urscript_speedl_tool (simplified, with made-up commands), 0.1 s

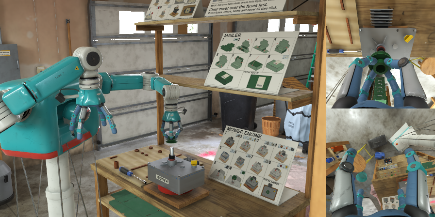R -220 271 979, 1 100 1, 32 -1 95, 126, tips 0 -73 123, 72 0 123, 0 72 123, -72 0 123. L 32 465 1527, 0 100 0, 100 0 -7, 25, tips 0 19 122, 19 0 122, 0 -19 122, -19 0 123. Base. Camera 751, 0 21 98, 100 2 0

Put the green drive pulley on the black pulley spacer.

right: speedl(in_tool([0.000, 0.000, 0.000, 0.00, 0.00, 0.00]), a=5)
right: rq_move(0)
right: set_thumb([0.000, 0.000, 0.000])
right: set_index([0.000, 0.000, 0.000])
right: set_middle([0.000, 0.000, 0.000])
right: set_ring([0.000, 0.000, 0.000])
left: speedl(in_tool([-0.005, 0.009, 0.031, 0.01, 0.03, 0.03]), a=5)
left: rq_move(235)
left: set_thumb([0.000, 0.000, 0.000])
left: set_index([0.000, 0.000, 0.000])
left: set_middle([0.000, 0.000, 0.000])
left: set_ring([0.000, 0.000, 0.000])
set_base([0.000, 0.000, 0.00])
